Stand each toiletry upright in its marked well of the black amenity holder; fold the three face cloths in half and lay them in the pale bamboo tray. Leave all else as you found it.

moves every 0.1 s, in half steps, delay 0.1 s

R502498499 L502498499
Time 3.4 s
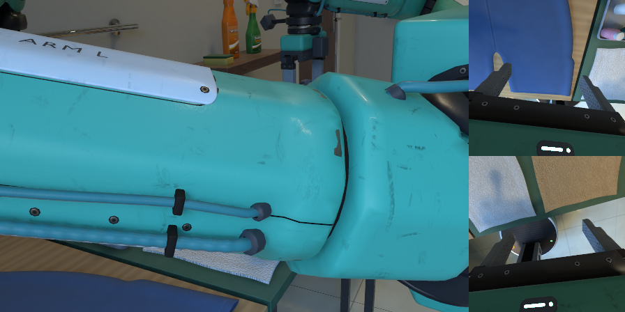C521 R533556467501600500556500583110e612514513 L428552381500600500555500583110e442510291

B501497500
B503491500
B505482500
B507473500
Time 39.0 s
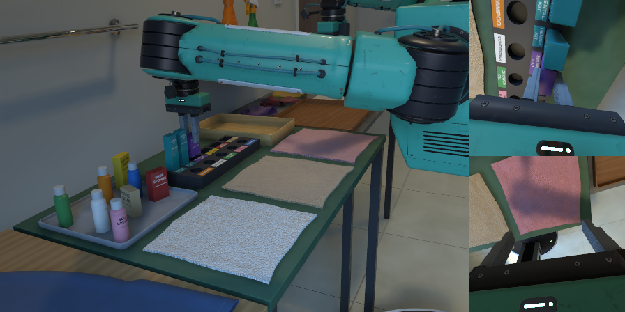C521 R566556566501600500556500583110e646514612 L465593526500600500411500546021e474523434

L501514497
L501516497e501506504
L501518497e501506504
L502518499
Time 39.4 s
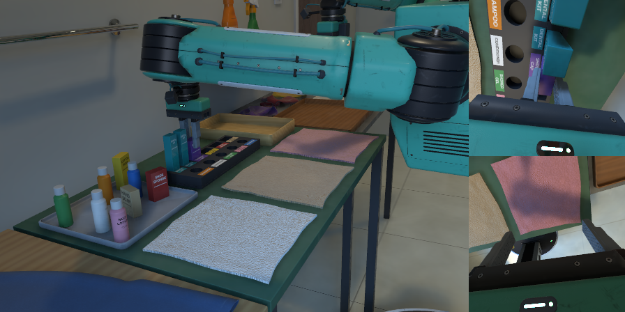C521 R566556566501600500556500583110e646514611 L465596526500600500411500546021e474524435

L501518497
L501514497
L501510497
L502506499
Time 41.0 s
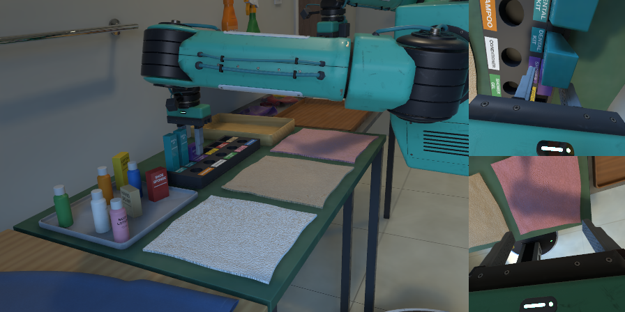C521 R566556566501600500556500583110e646514612 L465600526500600500411500546037e474526435

L501436497
L501418497e506460498
L497412495e508454497
L479422483500496500500
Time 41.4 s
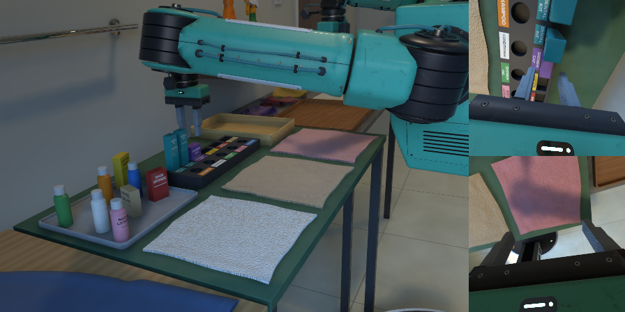C521 R566556566501600500556500583110e646514612 L465585526500600501411500546037e474520434

L459440467500494500500
L442468455500492500500
L432488447500488500500
L426498441500486500500e491508465
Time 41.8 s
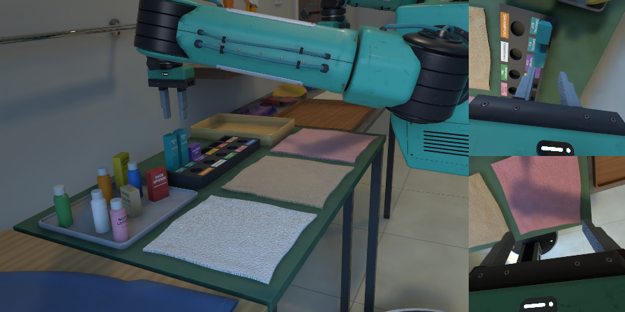C521 R566556566501600500556500583110e646514612 L455574518500600501409500541037e474514428

L426500441500488500500e494504468
L427498443500488500500e496504472
L427500443500488500500
L428506445498488501500
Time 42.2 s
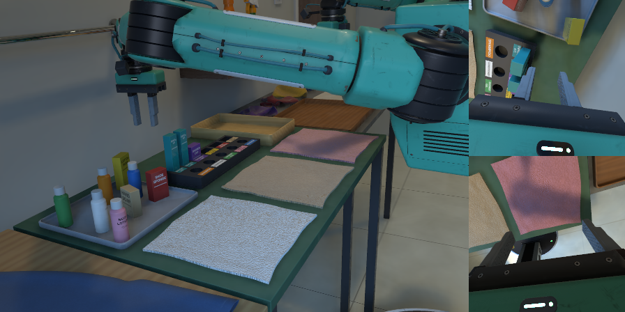C521 R566556566501600500556500583110e646514612 L438574506501600501405500532037e473515420

L433518448498488501500
L450536461
L473550477501496502500
L489544490
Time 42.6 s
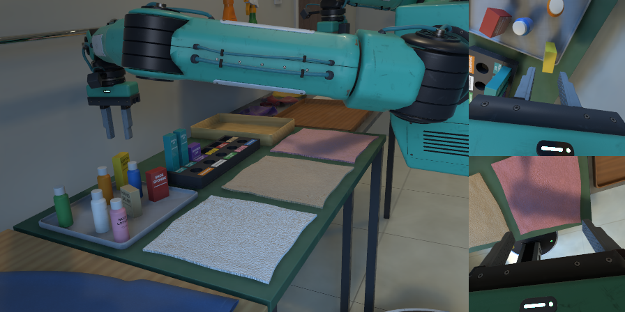C521 R566556566501600500556500583110e646514612 L426581496501600500403501526037e472519416

L498528497e499512506
L502510499e500502507
L503500498e500498507
Le499504506
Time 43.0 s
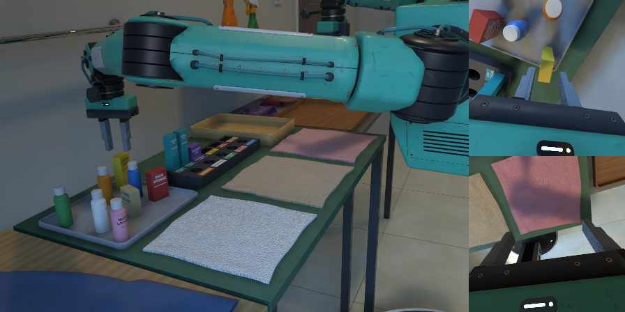C521 R566556566501600500556500583110e646514612 L425586496500600500403500525037e471522415

hold
hold
L502504499
L502510499
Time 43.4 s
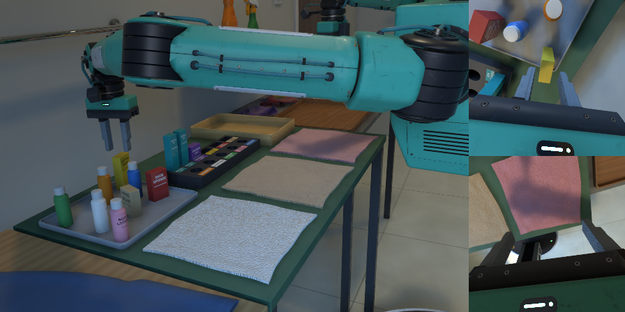C521 R566556566501600500556500583110e646514612 L425586495500600500403500525037e471522415

L502520499
L502528499
L502532499
L503530498
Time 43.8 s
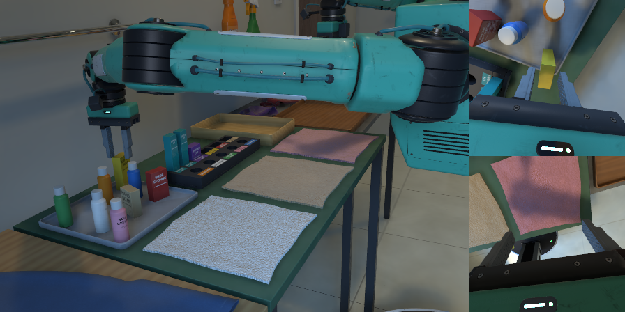C521 R566556566501600500556500583110e646514612 L425592495500600500403500525037e471525415

L503522498
L501514497
L502504499500500500500
hold
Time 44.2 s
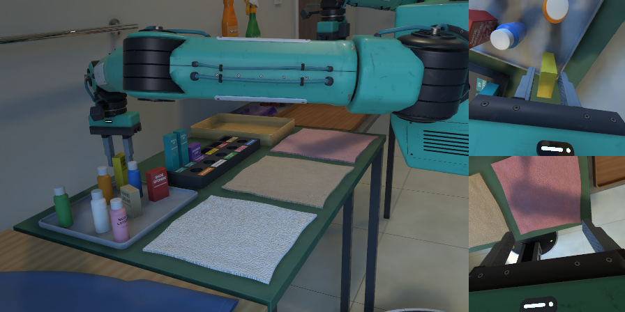C521 R566556566501600500556500583110e646514612 L425596495500600500403500525037e471527415

L502498499
Le501494509
hold
L502496499
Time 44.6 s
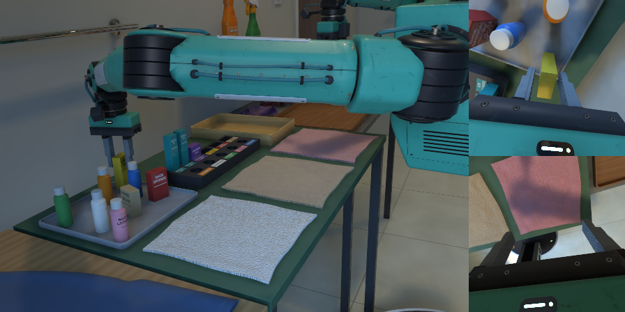C521 R566556566501600500556500583110e646514612 L425596495500600500403500525037e471527415

L501498497500500500496
hold
L502498499500500500496
hold
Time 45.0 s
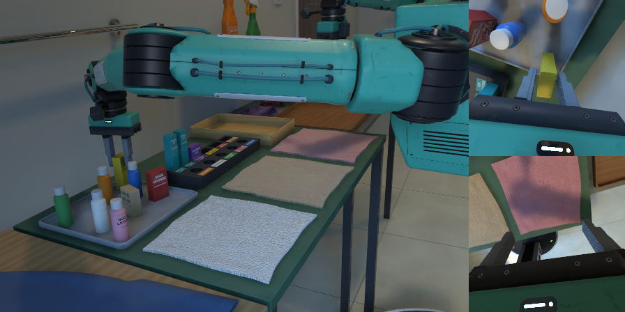C521 R566556566501600500556500583110e646514612 L425596495500600500403500525029e471526416

L502498499500500500496
hold
L503498498500500500496
hold
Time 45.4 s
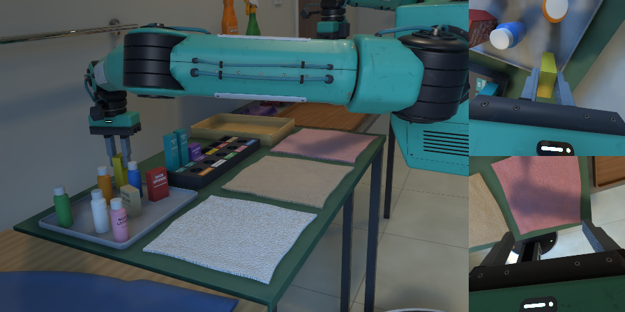C521 R566556566501600500556500583110e646514612 L425596495500600500403500525022e471526416

L501498497500500500496
hold
hold
hold
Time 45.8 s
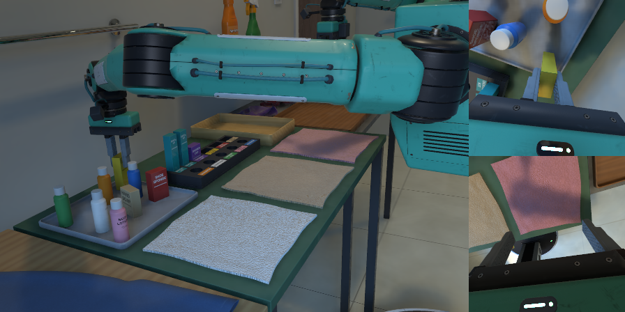C521 R566556566501600500556500583110e646514612 L425596495500600500403500525022e471526416

L502490499
L502478499
L502460499
L502444499
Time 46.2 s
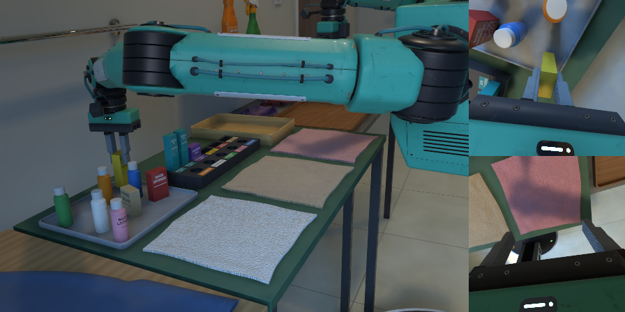C521 R566556566501600500556500583110e646514612 L425593495500600500403500525022e471525415

L502428499
L502420499
L502418499500502500500e507464510
L503420501500504500500e508464512
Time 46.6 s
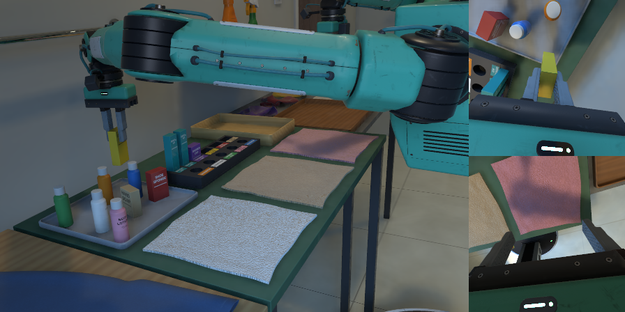C521 R566556566501600500556500583110e646514612 L425578495500600500403500525022e472520415

L515428512500504500500e508466519
L531440525500506500500e506474524
L547464539498508501500e505484530
L556486549500508500500e505494533
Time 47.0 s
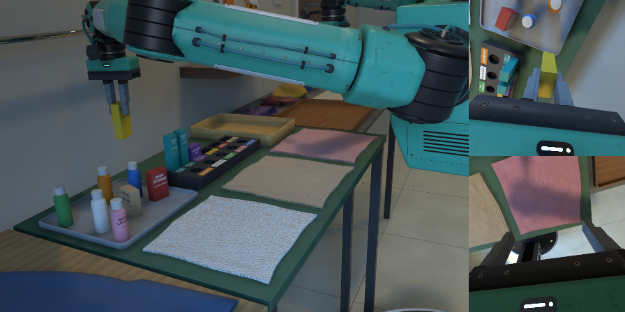C521 R566556566501600500556500583110e646514612 L429564500500600500404500529022e473512417

L560498551500508500500e504500536
L560498551500508500500e505500537
L560498551500508500500e507496541
L561498553502508499500e509496542
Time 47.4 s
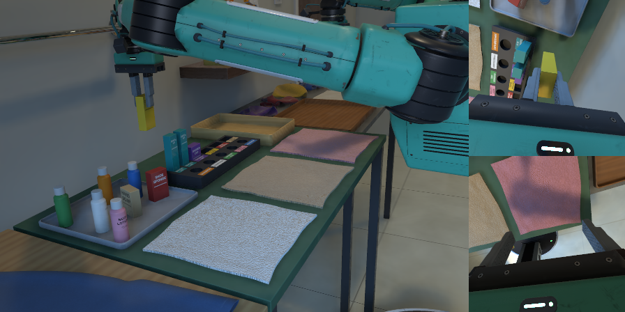C521 R566556566501600500556500583110e646514612 L442563511500600500406500535022e474511423

L563498552502508499500e508498545
L560498551500506500500e511498546
L560498551500506500500e513496549
L560498551502508499500
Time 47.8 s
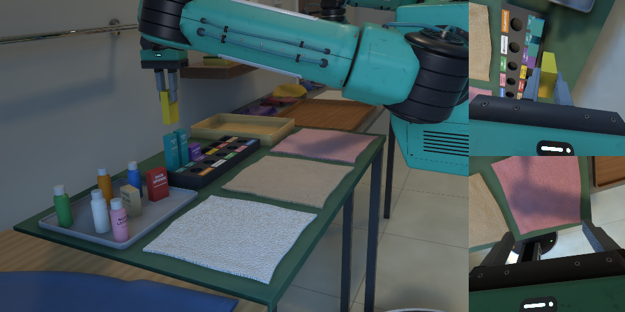C521 R566556566501600500556500583110e646514612 L455563524500600500408500540022e476509432

L560498551502508499500
L559504550500508500500
L552522543500506500500
L541542533
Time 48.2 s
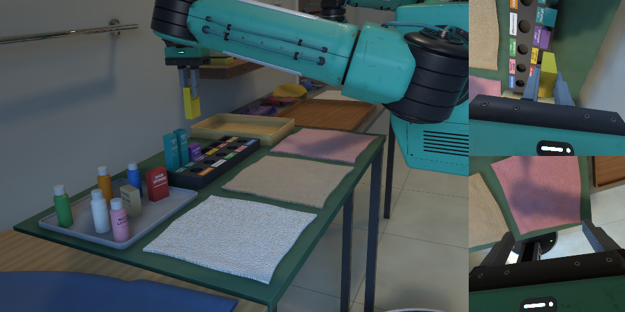C521 R566556566501600500556500583110e646514612 L468564535500600500411500546022e479509442

L523562516500502500500e503524522
L508572504
L502568499
L501558497
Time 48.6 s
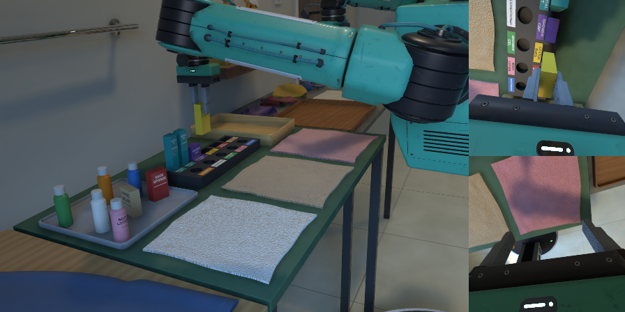C521 R566556566501600500556500583110e646514612 L472578539500600499411501547022e480514447

L501540497
L502524496
L501510497
hold
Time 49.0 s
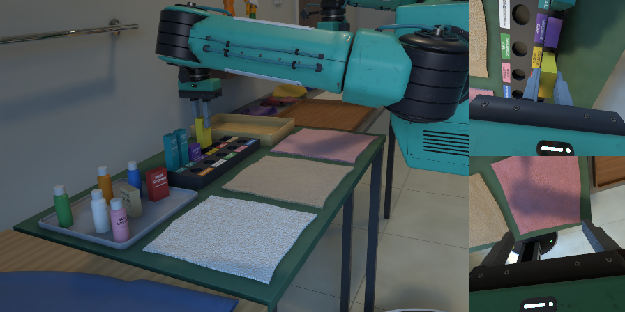C521 R566556566501600500556500583110e646514612 L472587539500600499411500546022e479519447

L501498497
hold
hold
L499502496
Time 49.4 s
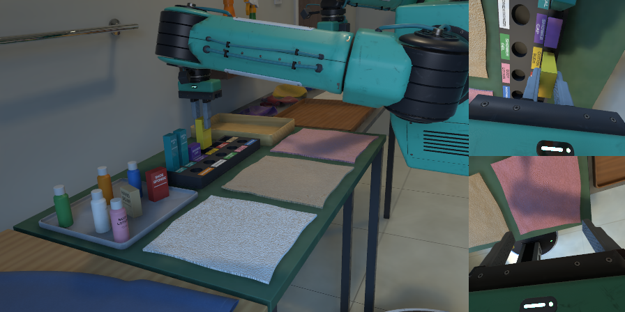C521 R566556566501600500556500583110e646514612 L472587539500600499411500546022e479520447

L499506496
L499508496
L501508497
L502510496
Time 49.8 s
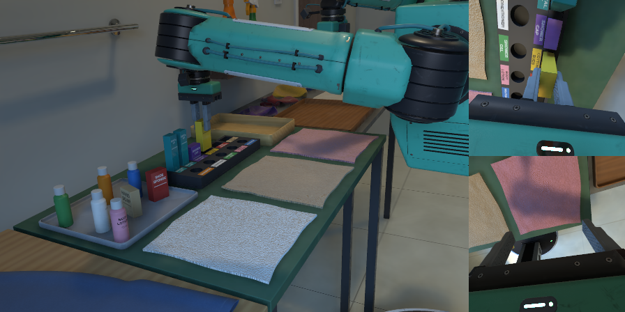C521 R566556566501600500556500583110e646514612 L471588539500600499411500546022e479520447

L502512496
L501514497
L501518497
L501518497
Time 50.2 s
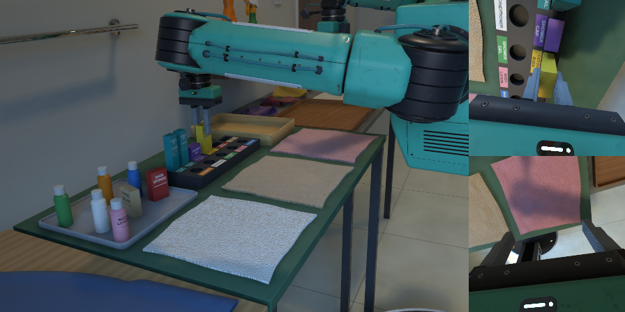C521 R566556566501600500556500583110e646514612 L472592539500600499411500546022e478522447

L501516497
L501512497
L501508497
L501504497e502500503
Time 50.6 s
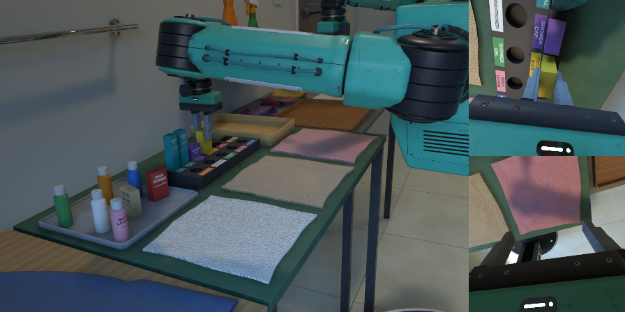C521 R566556566501600500556500583110e646514612 L472595539500600499411500546022e478524448

L501502497
hold
hold
L501502497500500500516
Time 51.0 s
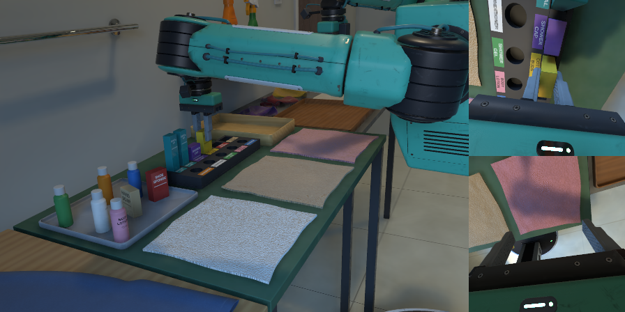C521 R566556566501600500556500583110e646514612 L472595539500600500411500546022e478524448

hold
hold
hold
hold
